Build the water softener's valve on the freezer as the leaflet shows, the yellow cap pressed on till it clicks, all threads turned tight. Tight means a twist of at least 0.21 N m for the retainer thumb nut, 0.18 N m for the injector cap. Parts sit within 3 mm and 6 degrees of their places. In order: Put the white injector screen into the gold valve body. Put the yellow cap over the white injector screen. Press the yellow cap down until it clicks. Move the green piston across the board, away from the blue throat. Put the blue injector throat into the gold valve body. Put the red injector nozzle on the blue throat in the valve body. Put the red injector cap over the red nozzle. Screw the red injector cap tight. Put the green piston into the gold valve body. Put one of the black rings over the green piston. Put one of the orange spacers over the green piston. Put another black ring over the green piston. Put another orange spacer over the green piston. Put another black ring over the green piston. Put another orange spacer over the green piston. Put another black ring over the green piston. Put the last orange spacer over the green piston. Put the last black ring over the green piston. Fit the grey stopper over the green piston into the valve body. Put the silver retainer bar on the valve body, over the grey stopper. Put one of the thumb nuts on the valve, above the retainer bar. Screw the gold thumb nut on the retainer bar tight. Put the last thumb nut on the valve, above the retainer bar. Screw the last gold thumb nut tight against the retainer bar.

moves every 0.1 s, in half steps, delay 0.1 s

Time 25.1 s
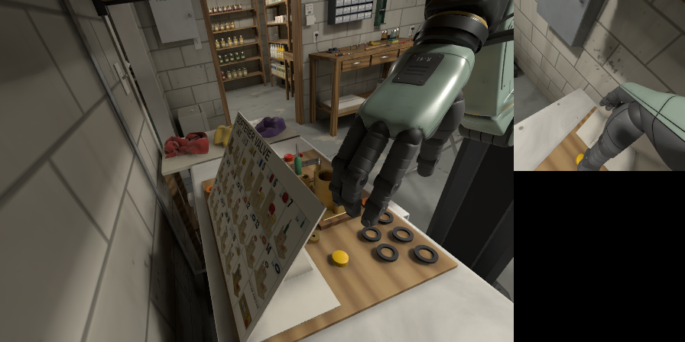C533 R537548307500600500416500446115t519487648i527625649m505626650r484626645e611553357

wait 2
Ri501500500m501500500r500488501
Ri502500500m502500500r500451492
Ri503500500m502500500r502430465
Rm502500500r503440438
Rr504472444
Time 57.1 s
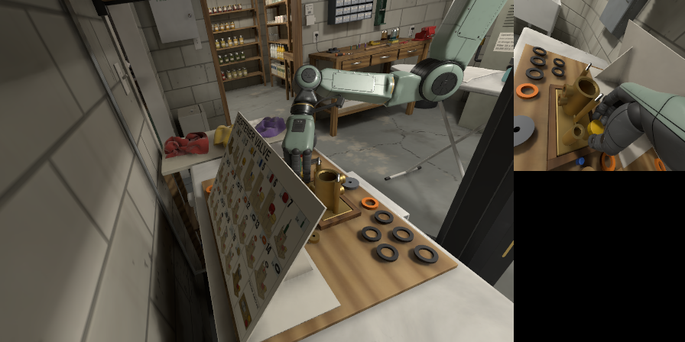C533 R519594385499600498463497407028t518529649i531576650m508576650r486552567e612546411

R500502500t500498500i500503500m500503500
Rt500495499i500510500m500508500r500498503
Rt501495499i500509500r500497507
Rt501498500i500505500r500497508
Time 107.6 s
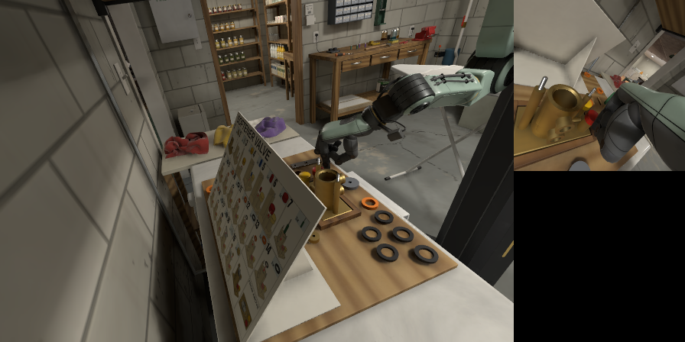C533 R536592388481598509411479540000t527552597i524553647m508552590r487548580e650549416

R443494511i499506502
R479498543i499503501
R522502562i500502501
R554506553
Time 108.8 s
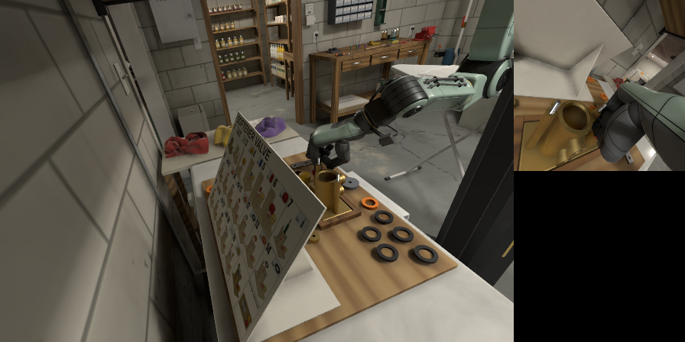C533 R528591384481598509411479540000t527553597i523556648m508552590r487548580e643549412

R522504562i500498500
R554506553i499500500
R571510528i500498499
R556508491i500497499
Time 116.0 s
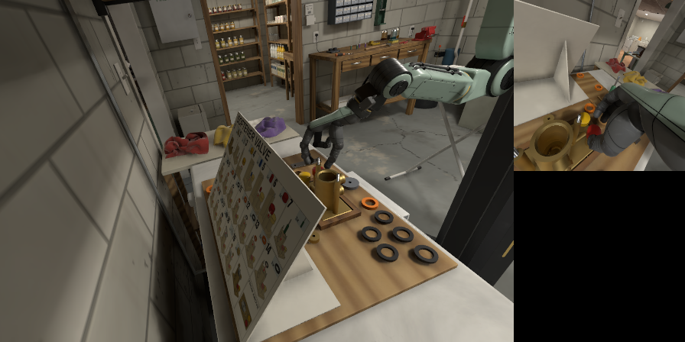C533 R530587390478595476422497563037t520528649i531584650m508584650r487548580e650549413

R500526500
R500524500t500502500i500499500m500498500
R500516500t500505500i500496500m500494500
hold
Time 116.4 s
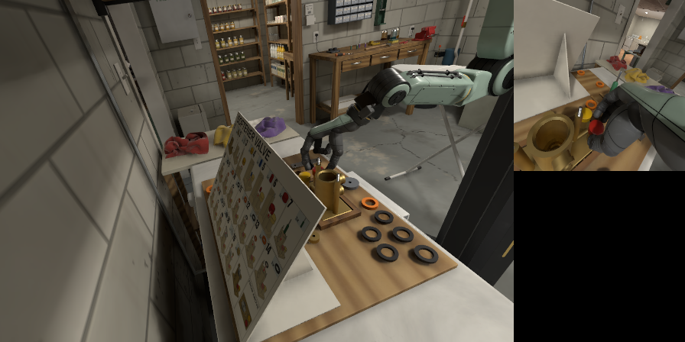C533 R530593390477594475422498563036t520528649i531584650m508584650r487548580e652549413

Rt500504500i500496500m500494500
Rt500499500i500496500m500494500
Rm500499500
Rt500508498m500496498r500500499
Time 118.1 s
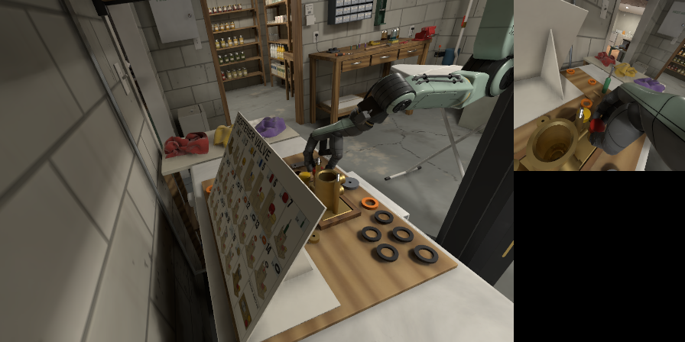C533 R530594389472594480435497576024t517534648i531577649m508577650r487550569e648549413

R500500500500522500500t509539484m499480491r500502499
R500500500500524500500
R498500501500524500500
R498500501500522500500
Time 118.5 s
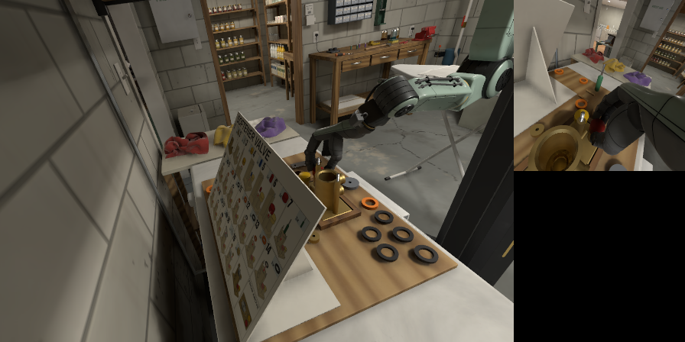C533 R530594389469594485449497586024t517534648i531577649m509577650r487552567e644549412

R498500501500522500500
R498500501502522499500
R498500501502522499500t512539484m498479490
R498500501501524502500
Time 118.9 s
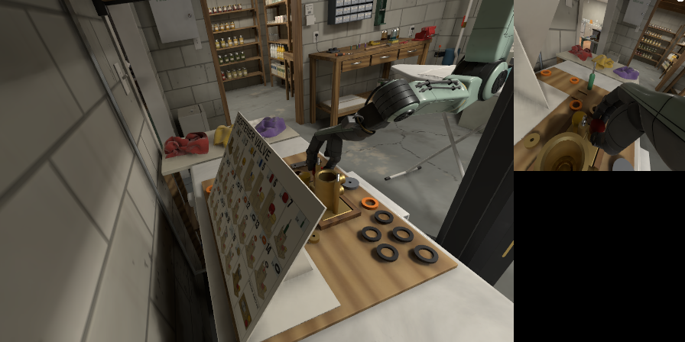C533 R530594389468594490463497593024t516534648i531577649m509577650r487552567e639550410

R498500501501522502500
R498500501500514500500
hold
Rt513539484i497483494
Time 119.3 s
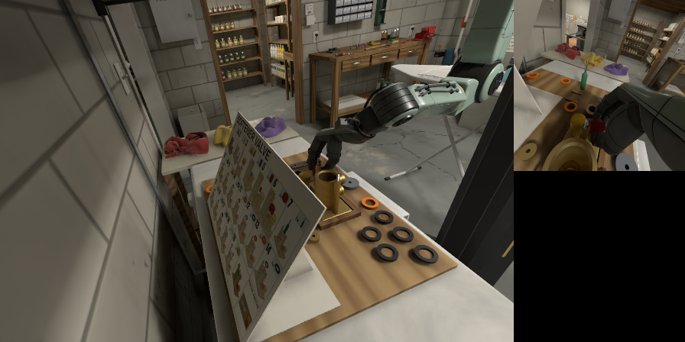C533 R530594389466594494476497597023t516534648i531577649m509577650r487552567e635550407

hold
hold
hold
hold
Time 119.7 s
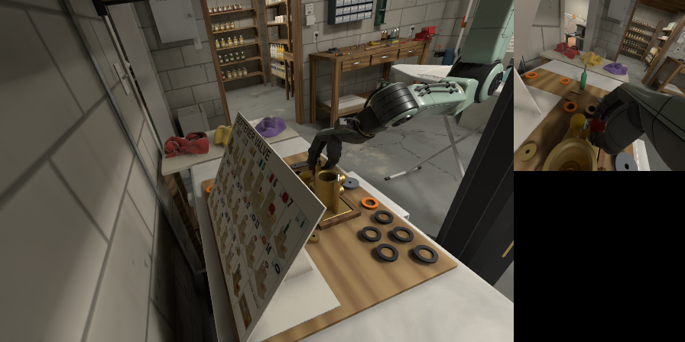C533 R531594389466594494477497597024t518534648i531577649m509577650r487552567e635550407

Rt507521494i498491497m498489496
R501498502t499500500i500499500m500499500
Rt500499500i500501500m500501500
hold
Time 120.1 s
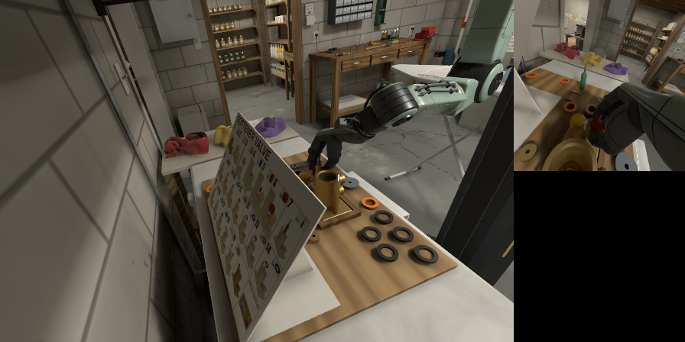C533 R531593389466594494477497597025t517533648i531577650m508578650r487552567e635550407

Rt501501500i500501500m500501500
Rt501500500i500501500m500501500
Rt501497500i500505500m500505500r500500501
Rt502496500i500506500m500505500r500498505
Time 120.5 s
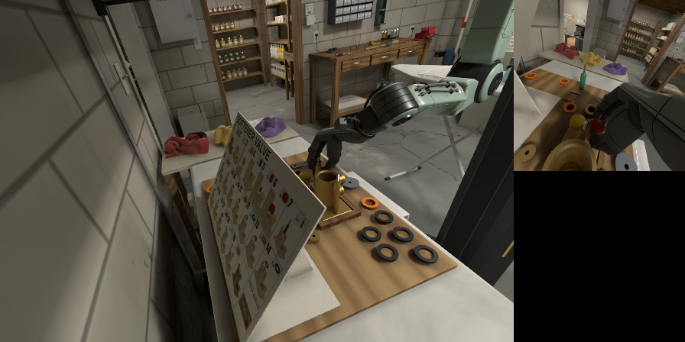C533 R531593389466594495477497597029t517530648i531579650m509579650r487552567e635550407

Rt502497500r500499506
Rt502499500i500501500r500499506
R500500500500496500500t501501500m499501499r500499506
R499500503500472500500r500498505
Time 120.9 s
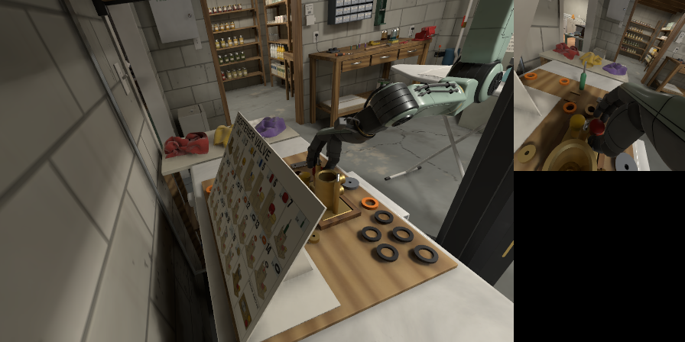C533 R531593389466594495477497597038t519527648i531584650m509584650r487551573e635550407

R499500504500448500500r500498505
R500498506500438500500
R500498506500440500500
R496500501499462503500t500504500i500497500m500496500
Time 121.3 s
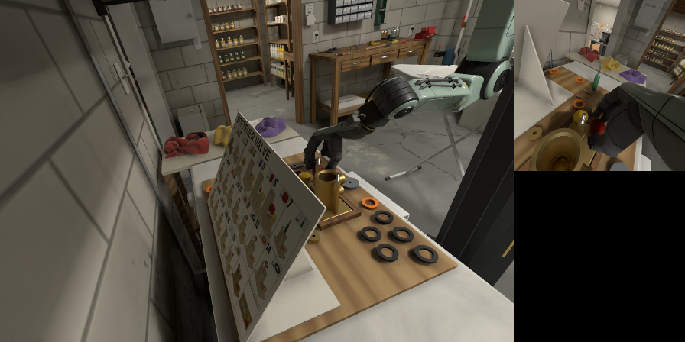C533 R530593390470594484447497585037t519528648i531584650m508585649r487548579e644549412

R494502496499486503500i500496500
Rt500504500i500496500m500496500
Rt500499500i500496500m500496500
Ri500496500m500496500
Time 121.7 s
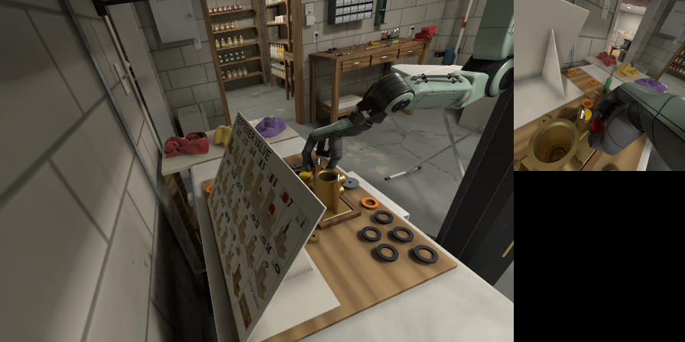C533 R530594389473594479433497574030t519531649i531580650m508581649r487548580e648549413

Ri500496500m500501500
Ri500496500
Rt500504500i499499500m500498500
Rt502518496i498493498m500491498r500500497
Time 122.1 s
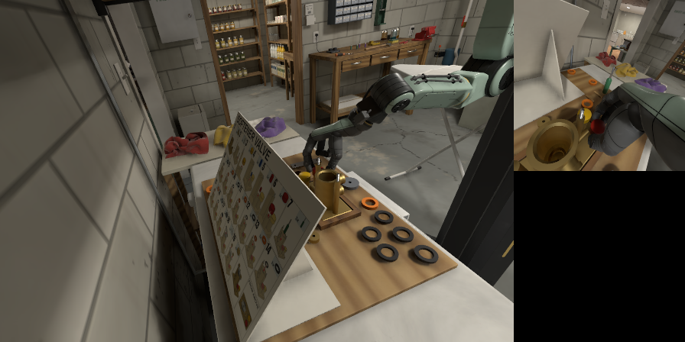C533 R530594389473594479433497574030t519529649i531576650m508580650r487548580e648549413

R500500500t502522494i498491497m500488496r500500496
Rt502519495m499491496
Rt502522493i499489496m499489495r500500496
R500498500500504500500t502526492i498487496m499487495
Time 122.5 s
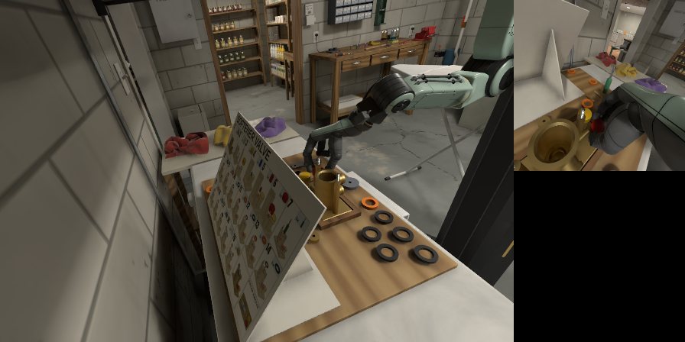C533 R530594389473594479433497574025t520533648i531575650m508578649r487548576e648549413

R500498500500510500500t502526491r500500497
R500498500500514500500i498488496r500501497
R500498500500514500500r500501497
R500500500500512500500t505530490i498486495m500485494r500501497
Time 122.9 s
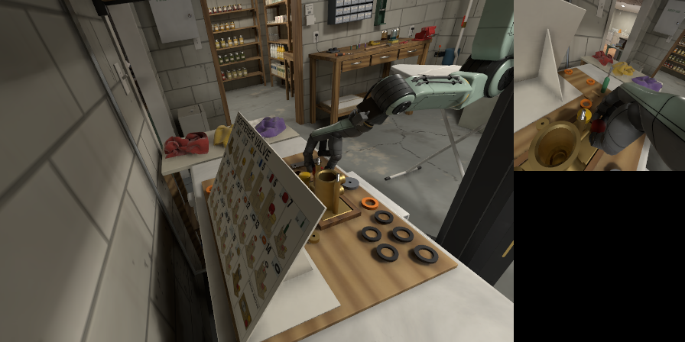C533 R530594389472594481438497579024t518533648i531575649m508578649r487549572e647549413

R501500502500514500500t506533488i497485494m500483493r500501497
R501498502500514500500t507537485i497483493m499481491
R500500500500514500500r500501498
R500500500500514500500r500502499
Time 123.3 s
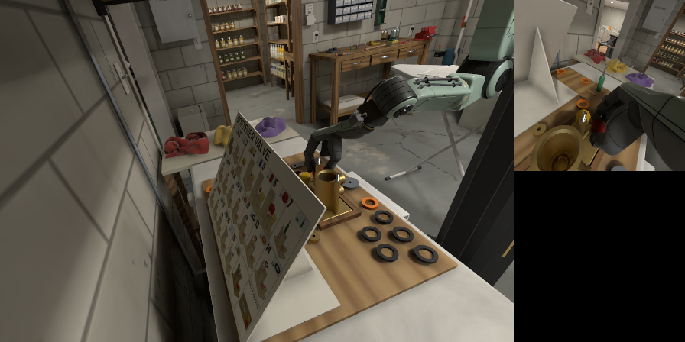C533 R530594389470594484446497584023t517534648i531574649m508578649r487550569e644549412

R501498502500514500500t509536486i497484494m499480491
R501500502500516500500
R501500502502516499500
R501500502502514499500
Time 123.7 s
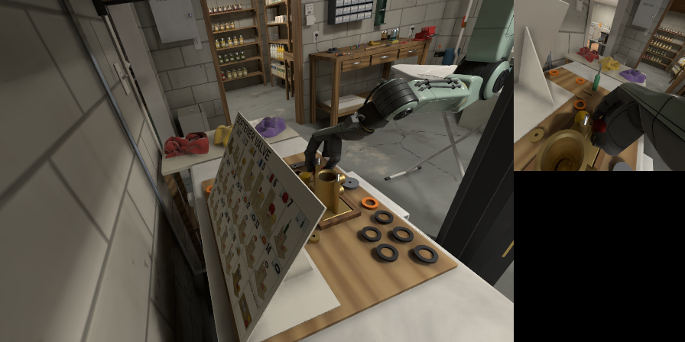C533 R529594389468594487455497589023t515534647i531573649m507579650r487552568e641550411

R501500502500514500500t511536486
R501500502500516500500
R499500503500516500500
R499500503500516500500
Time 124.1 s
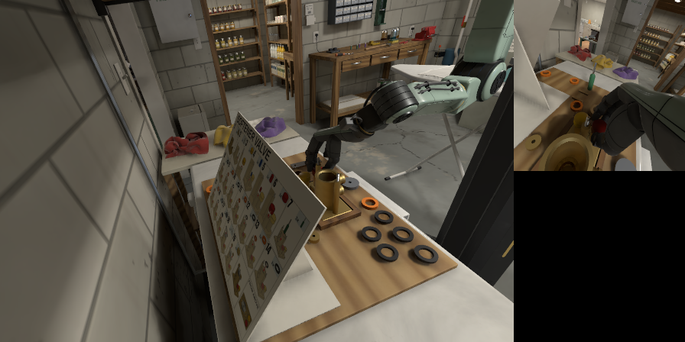C533 R529594389467594490465497593023t515534647i531573649m507579650r487552568e638550409

R499500503500514500500t513537486
R499500503500510500500
hold
hold
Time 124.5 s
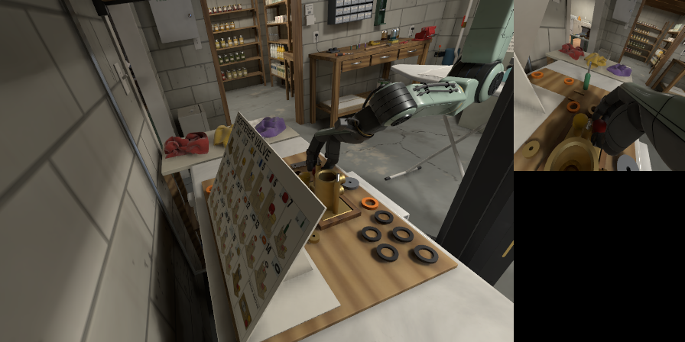C533 R529594389467594493473497596022t515534647i531573649m507579650r487552568e635550407

hold
hold
R503498503t508523493i498490497m500487495
R508498506t501504499i500498499m500498499
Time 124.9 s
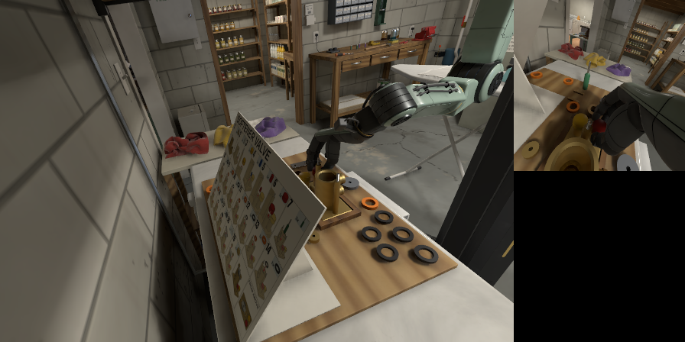C533 R529594389467594493473497596023t516534648i531573649m507579649r487552568e635550407

Rt499500500i500500499m500501500
Rt499500500
R505498502t499500500i499500500m500501500
Ri499500500m500501500
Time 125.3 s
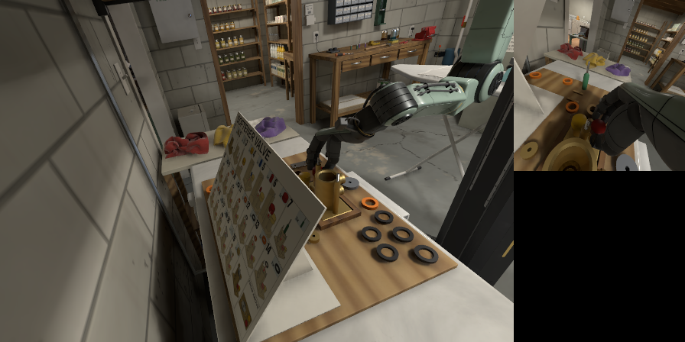C533 R530593389466594493473497596027t516531648i532576649m507580650r487552568e636550408

Rt500498499i499503500m500504500
Rt502496500i499507500m500505500r500498505
Rt503496500i499508500m500503500r500499506
Rt503498501i500505501r500499506
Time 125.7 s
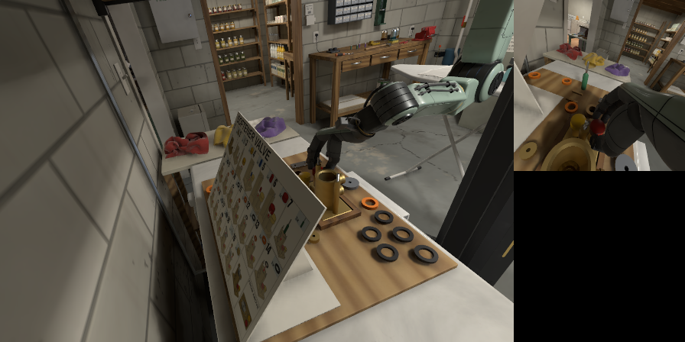C533 R530593389466594493474497596033t516529648i531579649m507583650r487552569e636550408

R500500500500496500500t502500500m501500500r500499506
R499500503500474500500t501501500r500498505
R499500504500452500500r500498505
R500500506500442500500
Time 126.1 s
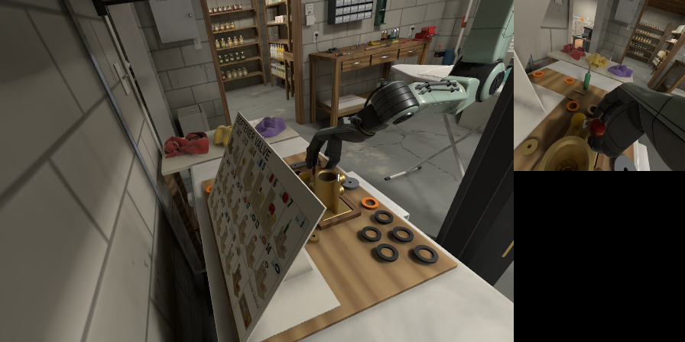C533 R530593389467594491466497594038t519527648i531585650m508584650r487549577e638550409

R499498504501442502500i500497499m500499500
R496498499499464503500t500504500i500494499m500495500
R494502496i500495500
Ri500496500m500495500
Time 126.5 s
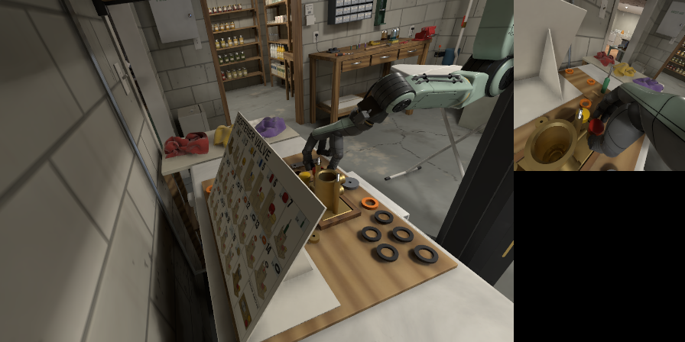C533 R530593390473594479434497575035t519528648i531582649m508583650r487548580e648549413

Rt500498500i500496500m500495500
Ri500495500m499500500
Rm500501500
Rt501500500i499501500m500499499
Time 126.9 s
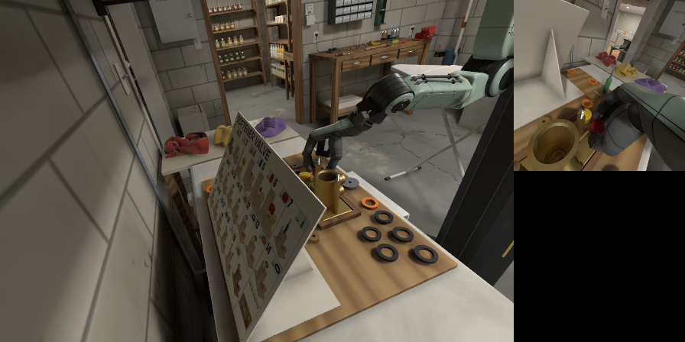C533 R530594389473594479433497575029t519529648i531576650m508579650r487548580e648549413

R499500498t502515497i498494498m500491497r500500498
Rt503530491i498487495m499484494r500500496
Rt503534489i498484494m499483493
Rt503526492i498488496m499486495r500500496
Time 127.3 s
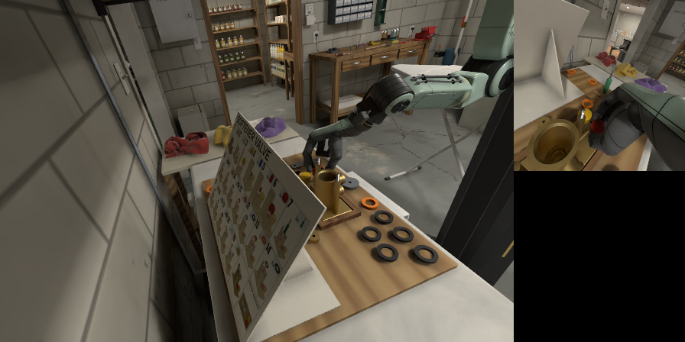C533 R530594389473594479433497575025t520532648i530575649m508577649r487548578e648549413

Rt503530490i497486495m499484493r500500497
R500498500500506500500t504533488i497484495m499482493r500500497
R500498500500512500500t504537486i497482494m500481492r500501497
R500500500500512500500r500501497
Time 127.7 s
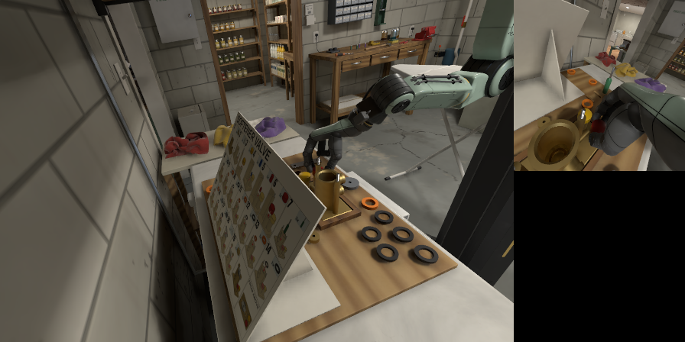C533 R530594389472594480435497576024t519533648i530574649m507577649r487548573e648549413

R501500502500514500500m500480491r500501497
R500500500500514500500i498483493r500501497
R500500500500514500500
R500500500500514500500
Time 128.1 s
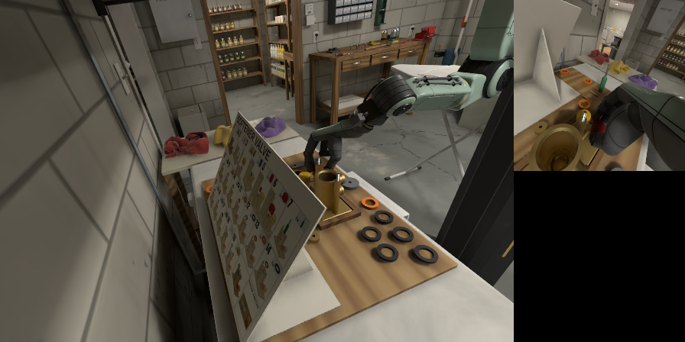C533 R529594389470594482442497582023t518533648i530574649m509578650r487550570e645549412

R502500499500514500500t507537486i497485494r500502499
R502500499500514500500
R500500500500514500500
R500500500502514499500
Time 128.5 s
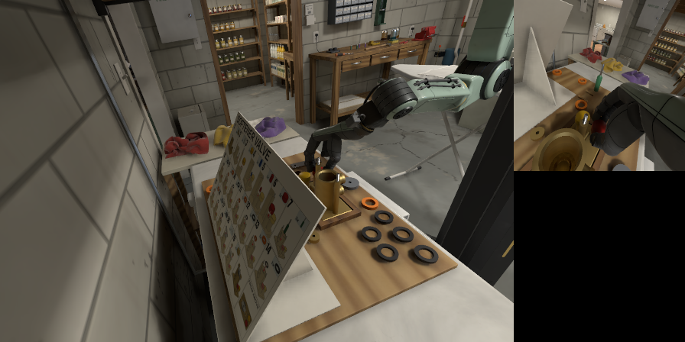C533 R529594389469594485451497587023t517533648i531573649m509578650r487552568e642549411

R503500501502514499500
R503500501500514500500t510536486m498478490
R501500502500516500500
R501500502500516500500
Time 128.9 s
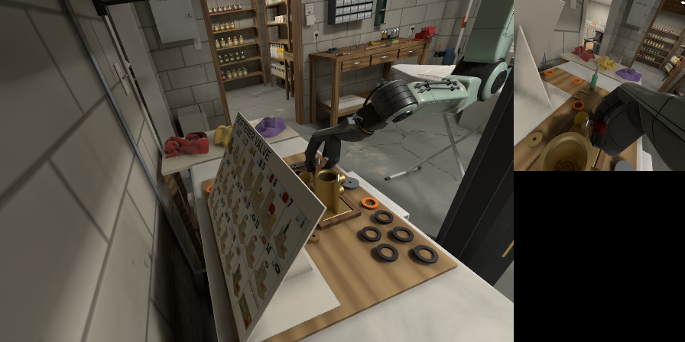C533 R529594389468594489460497592023t516534647i530573649m509579650r487552568e639550410

R503500501500514500500
R503500501500514500500
R503500501500516500500t512536486m498477489
hold
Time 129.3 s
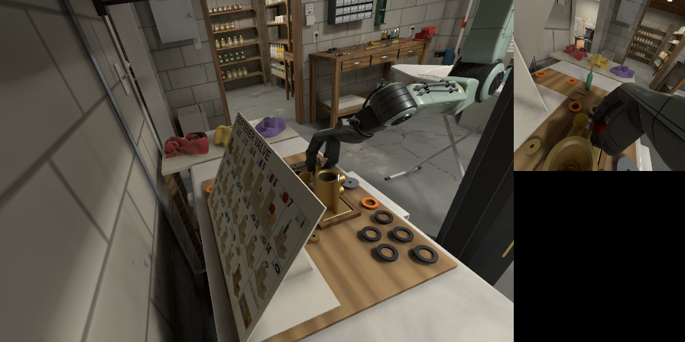C533 R529594389467594492469497595022t516534647i530572649m509579650r487552568e636550408

hold
hold
hold
hold
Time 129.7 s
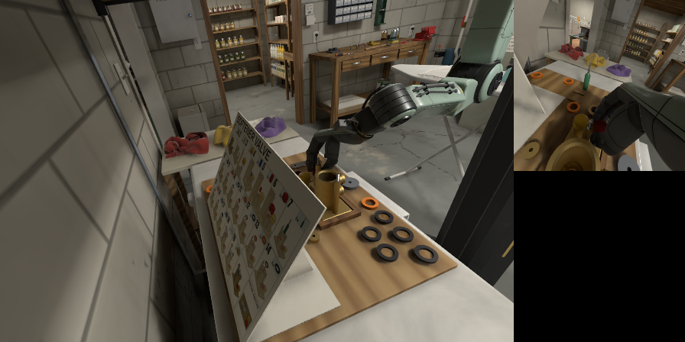C533 R529594389466594494473497596022t517534647i530572649m510579650r487552568e635550407

R506498504t506519495i499493498m498488495
R510496505t499500500i500499500m500499500
Rt499500500i500501500m500501500
R508498504t500500499
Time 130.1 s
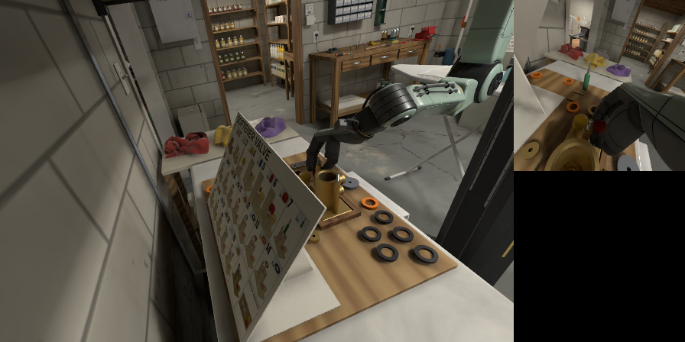C533 R529594389466594494473497596024t517533648i531573649m509579650r487552568e635550408

Rt500500499i499500499m500501499
Ri499500499
Rt500497500i499504500m500505500r500500501
Rt501496501i500508500m499504500r500498505
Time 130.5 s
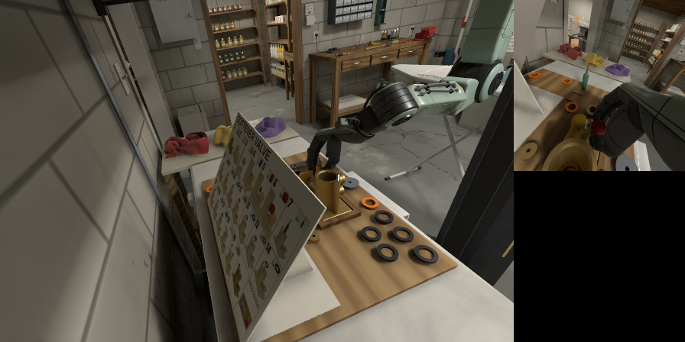C533 R530594389466594494474497596029t517530647i531576649m510581650r487552568e635550408

Rt502496501i500509500r500497508
Rt502499501i500506501m499500500r500497508
R500498500i500501501r500499506
R500486500t501502500r500500504
